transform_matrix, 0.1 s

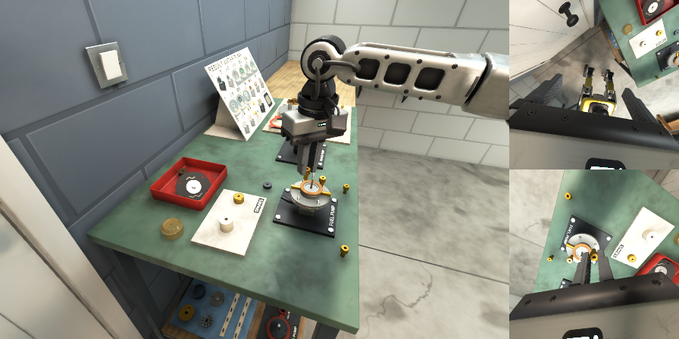R 439 -307 173, -1 0 -100, 7 100 0, 14. L 380 136 457, 0 0 -100, 0 -100 0, 110. Base. Head -25 36. Camera 119 -37 460, 73 -34 -59, -42 -91 0
right matrix: -0.998 0.068 -0.007 0.439 0.068 0.998 0.000 -0.307 0.007 0.000 -1.000 0.173; gripper: 0.014
left matrix: 1.000 0.001 0.002 0.380 0.001 -1.000 -0.001 0.136 0.002 0.001 -1.000 0.457; gripper: 0.110
base: 0.000 0.000 0.000
head: -0.437 0.628

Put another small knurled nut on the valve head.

right matrix: -0.974 -0.227 0.002 0.453 -0.227 0.974 -0.004 -0.309 -0.001 -0.004 -1.000 0.152; gripper: 0.010
